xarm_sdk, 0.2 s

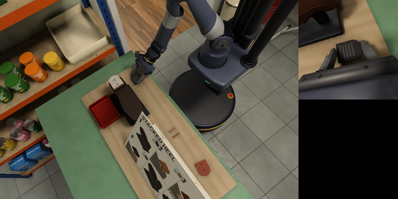R 474 -192 31, 76 -6 -64, -8 -100 1, 66. Base. Camera 678 329 955, -18 -36 -92, -78 62 -9
arm.set_servo_cartesian([473.6, -191.8, 31.2, 179.4, -49.9, -3.9])
arm.set_gripper_position(506)
base.move(0.0, 0.0, 0.0)

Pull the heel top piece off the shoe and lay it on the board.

arm.set_servo_cartesian([473.9, -191.9, 31.5, 179.8, -50.2, -4.3])
arm.set_gripper_position(579)
